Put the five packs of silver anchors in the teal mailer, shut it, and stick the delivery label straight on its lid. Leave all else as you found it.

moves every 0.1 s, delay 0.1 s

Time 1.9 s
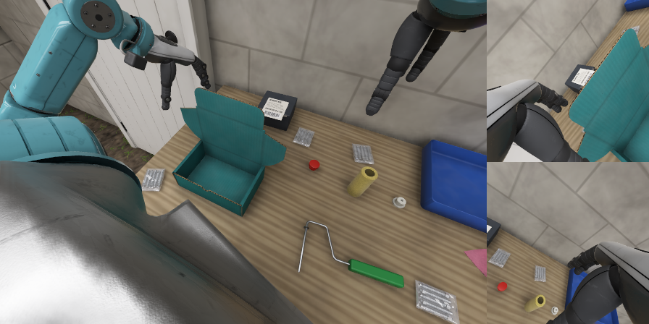C554 R553547313500600500569500572096t515488623i521606624m504606625e585529250 L467578354500600500431500428096t515512623i521394624m504394625e400572308 E544554

hold
Lm500502500
Li498500500m500519499
Li496500500m500544485
Li495500500m501555462
Lm502541456
Li498500500m502518469
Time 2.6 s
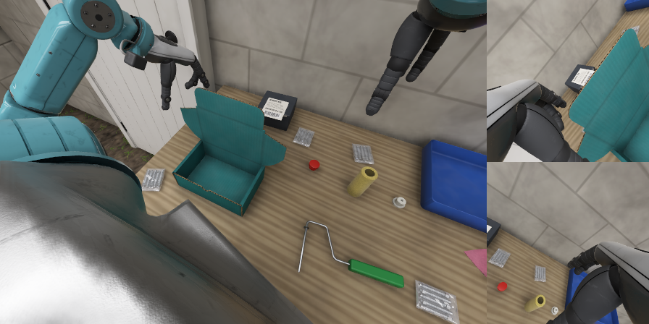C554 R553547313500600500569500572096t515488623i521606624m504606625e585529250 L467578354500600500431500428073t515512623i516395624m505452591e400572308 E544554

Lm501504487
Lm500501494
Li499501500m500500495
L495502501500501500500t500498501i500503501
L488504503500504499500t500492502i500508502m500500497
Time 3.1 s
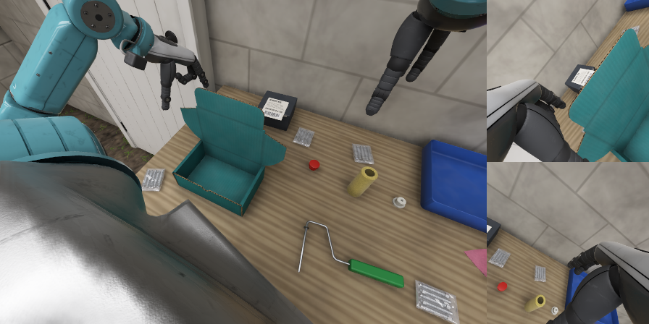C554 R553547313500600500569500572096t515488623i521606624m504606625e585529250 L467578354500600500431500428071t515512623i515396624m506456575e400572308 E544554

L477507504499508498500t500495501i500505501m500500499
L465508504499513497500t500495502i500507502
L459514496500518498500t500486503i500516502m500500498
L458522486502521499500t500496500i500504500m500500501
L462530477502523502500t500494499i500505495e497516462
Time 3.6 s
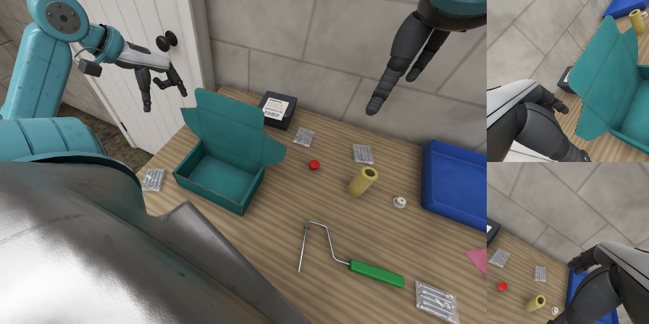C555 R553547313500600500569500572096t515488623i521606624m504606625e585529250 L450585353504600500414504448049t515498627i515412627m506456573e399582294 E544554

L468535471502526504500t500498498i500502492e491504461
L473538469501527504500t500495496i500508487e489498462
L476540469500526502500t500492490i500504492e488493464
L479540472499522501500t500492488i500503493e493496469
L483538478499517501500t500498494i500502496e499501477
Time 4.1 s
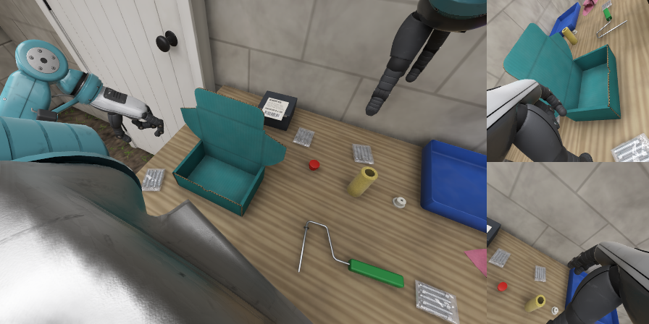C554 R553547313500600500569500572096t515488623i521606624m504606625e585529250 L436603339501600501401501487038t516491619i516418615m506456574e396583278 E544554

L490531486499511501500t500497494i500502498e502504485
L496524494t500495499i500505499m500500499
L499514498t500498496i500500499m500501500
L500506500t499499500i500502499m500500499
L500501500t500496499i501504498m500500497
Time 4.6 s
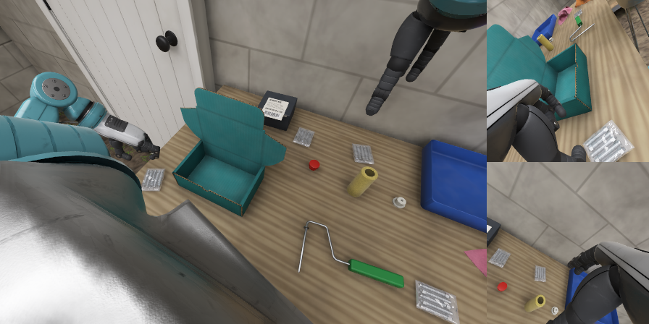C555 R553547313500600500569500572096t515488623i521606624m504606625e585529250 L432616334500600500400500500031t516486611i516422611m506457574e396584271 E544554

Lt500501498i500498500m500499500
Lm500500501
L500502500m500500502
L500509500
L499519500
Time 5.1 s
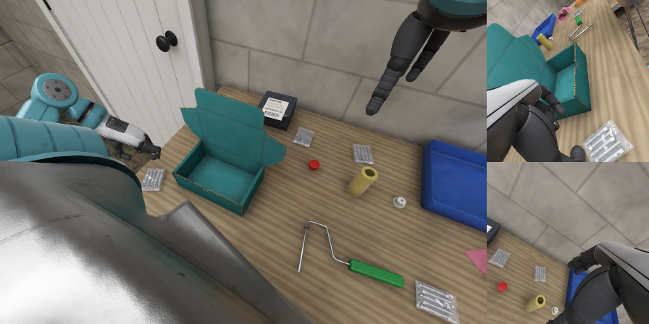C554 R553547313500600500569500572096t515488623i521606624m504606625e585529250 L432616334500600500400500500033t516486609i516420611m506456574e396584271 E544554

L499532499
L499541499
L499543498
L499539499
L499530499
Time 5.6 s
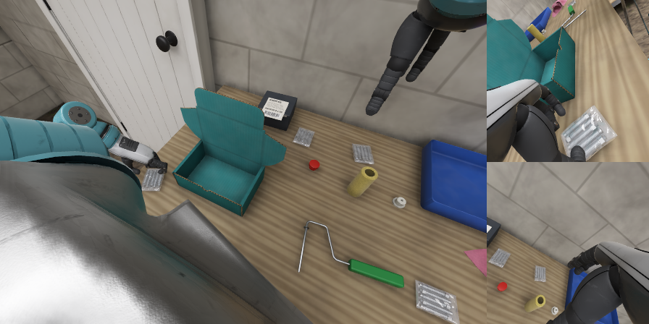C554 R553547313500600500569500572096t515488623i521606624m504606625e585529250 L432637333500600500400500500033t516487609i516420611m506456574e401590267 E544554

L500520500t500497498i500503497
L500511500t501491497i501509497
L500505500t501488498i501511498
L500503500t501490499i501510500
Lt500500499i500501499
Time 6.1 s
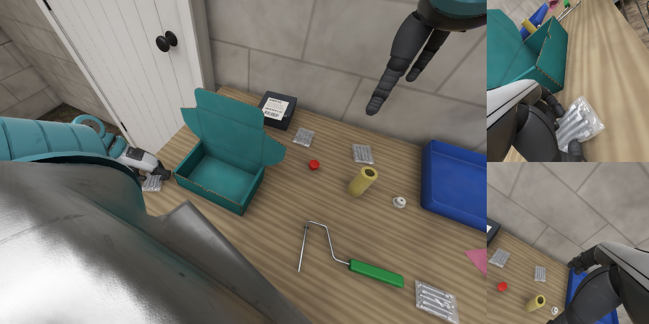C554 R553547314500600500569500572096t515488623i521606624m504606625e585529250 L432642333500600500400500500022t517479607i516427608m506456574e402591267 E544554

Lt500499499i500502499m500500498
Lt500496498i501504498m500500497
Li501506499m500500497
Lm500500497
Lt501495499i501505500m500500497
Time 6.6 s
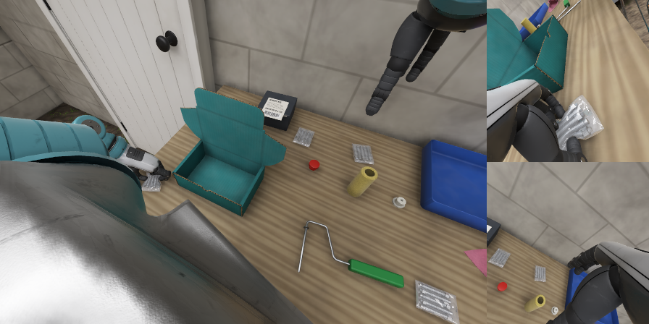C554 R553547313500600500569500572096t515488623i521606624m504606625e585529250 L432642333500600500400500500019t517477606i517430606m506456571e402591267 E544554

Lm500500497
L499497499i500504499m500500497
L499490499t500496499i500505499m500500497
L501480500t500496499m500500497
L502469500t500495499i501505499m500500497
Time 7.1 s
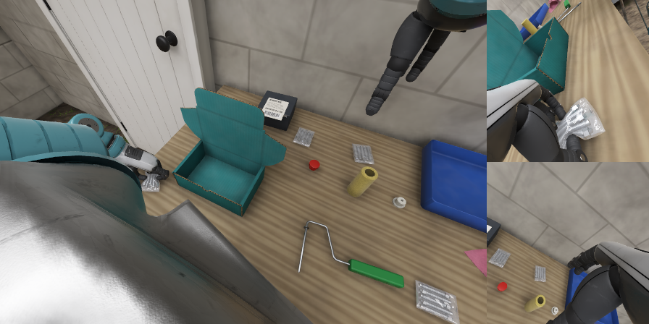C555 R553547313500600500569500572096t515488623i521606624m504606625e585529250 L432640333500600500400500500015t517474606i517432607m506456566e401591267 E544554

L509461500500502500500m500500497
L524458498499505501500i501505499m500499498
L539460498498507502500t500495499
L550468499498508502500
L555478500499508501500
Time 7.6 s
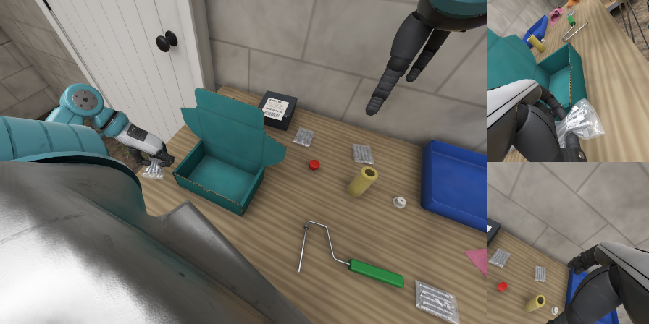C554 R553547314500600500569500572096t515488623i521606624m504606625e585529250 L446619332497600498400497509011t517472606i518435607m506455563e398586276 E544554

L558486501500508499500t501498499
L557492502500508497500i500502500m500500501
L553498502501508497500t500499500i500501500m500501503
L542504502501507497500m500501504
L524512501m500501504
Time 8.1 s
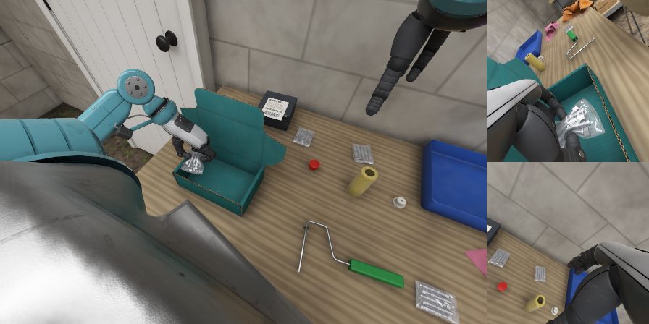C555 R553547313500600500569500572096t515488623i521606624m504606625e585529250 L474616333498600500403498523011t517472606i518434608m506456566e403587295 E544554

L508515501m500500504
L501510500m500500503
L500503500t500499500i500502500m500500503
hold
Lt500499499m500500502
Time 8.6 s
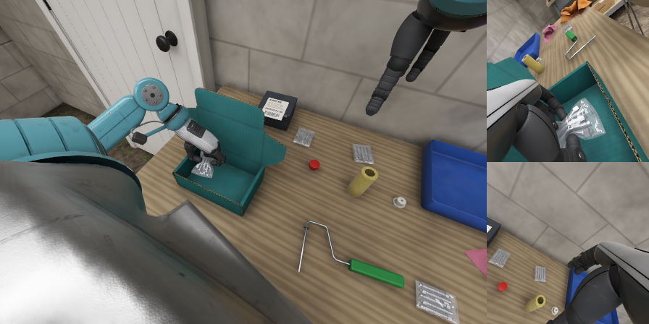C555 R553547313500600500569500572096t515488623i521606624m504606625e585529250 L476620333500600500403500524012t517473607i517434608m506456570e404588294 E544554

hold
L500500500
L500505500i500502499m500500501e503504497
L500512500
L500522500
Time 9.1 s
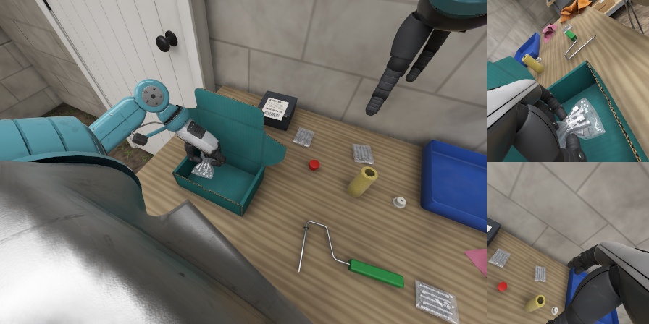C554 R553547314500600500569500572096t515488623i521606624m504606625e585529250 L476622333500600500403500524012t517473607i517434608m506457572e405590293 E544554

L500531500
L500535500
L500534500
L500527499
L500519499
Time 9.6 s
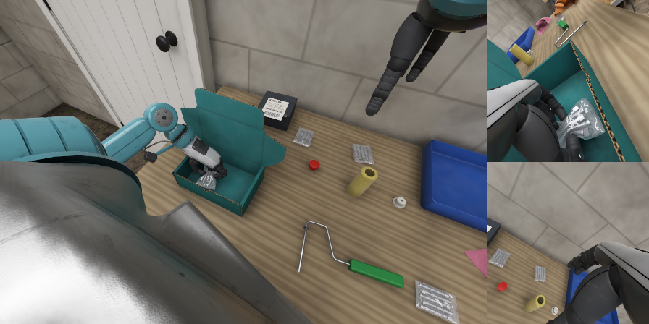C555 R553547314500600500569500572096t515488623i521606624m504606625e585529250 L476637333500600499403500524012t517473607i517434608m506457572e407593290 E544554

L500510500t500501500i500499499m500500501
Lt499507501i499493500
Lt499511501i499489500m500500502
Lt499511501i499489500
hold
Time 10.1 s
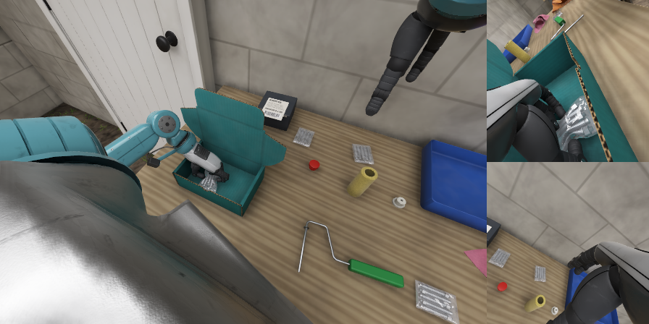C555 R553547314500600500569500572096t515488623i521606624m504606625e585529250 L476641333500600500403500524028t516483608i516423608m506457574e408594289 E544554

Li499497500
hold
Lt499502502i499499503
L500496500t499506509i500493511
L500491500t499506511i500493512
L500492500i500493509
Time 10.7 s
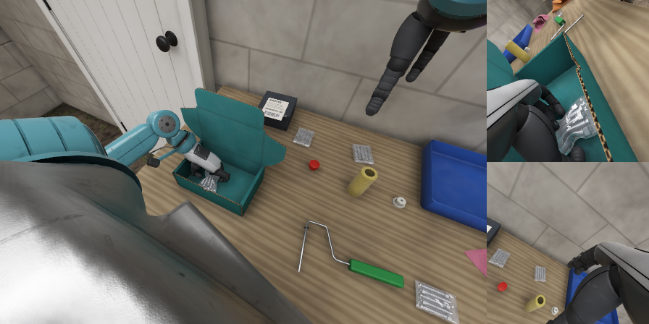C554 R553547314500600500569500572096t515488623i521606624m504606625e585529250 L476640333500600500403500524037t515489614i515418615m506457574e407593289 E544554

L500498499500500500500i500495505
L500500500
Lt500501501
Lt500502501
L500499500i500497500
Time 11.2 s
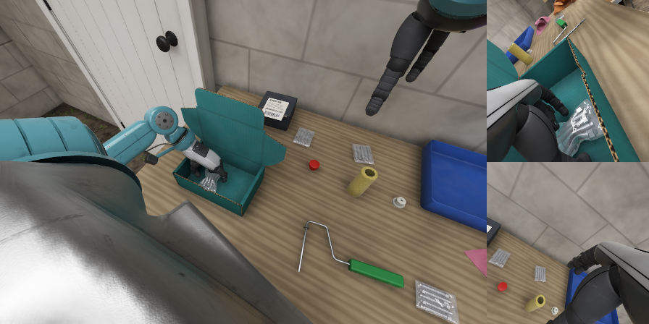C554 R553547314500600500569500572096t515488623i521606624m504606625e585529250 L476638333500600500403500524042t515492620i515413623m506457574e407593289 E544554

L500490500
L501478500500500500500i500499499
L502465500500498498500i500501499e497496504
L505461499499495492500i500502499e499501497
L512467497497489483500i500501499e505511480
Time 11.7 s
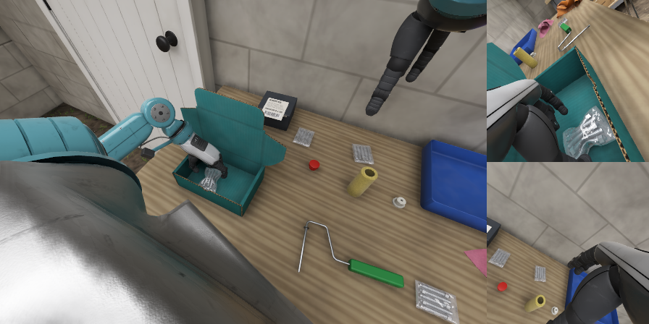C555 R553547314500600500569500572096t515488623i521606624m504606625e585529250 L476627333503600500402503522044t515494620i515412622m506457574e406592290 E544554

L517475496496484476500
L517478495497483473500
L515479495499485475500
L511482496500489481500
L507488497501493488500
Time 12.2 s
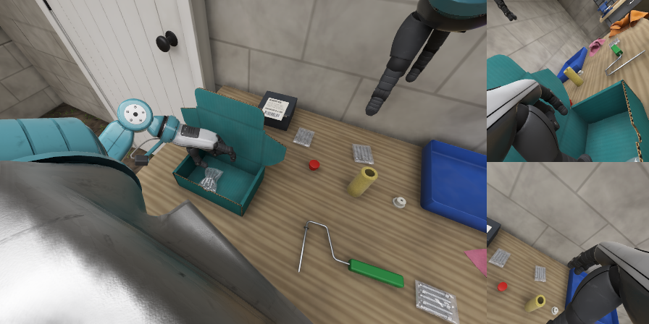C554 R553547314500600500569500572096t515488623i521606624m504606625e585529250 L485615331539592501408539498044t515494620i515413621m506457574e411599274 E544554

L503494499501496494500
L501499500
hold
hold
hold
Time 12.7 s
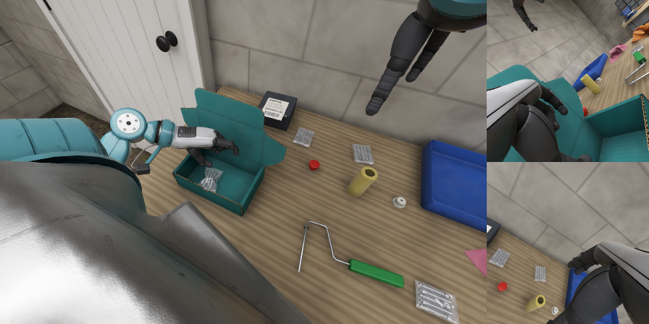C555 R553547314500600500569500572096t515488623i521606624m504606625e585529250 L487611331549587505413549492044t515494620i515413621m506457574e414602268 E544554

B497505500
B492516500
B485529500
B479540500
B475548500
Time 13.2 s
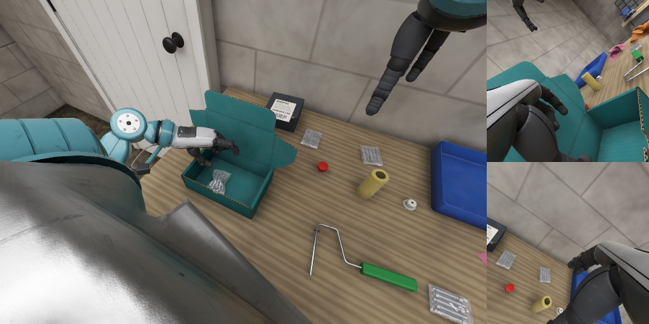C555 R553547314500600500569500572096t515488623i521606624m504606625e585529250 L487611331549587505413549492044t515494620i515413621m506457574e414602268 E544554

B473552500
B473552500
B476548500
B479541500
B484531500
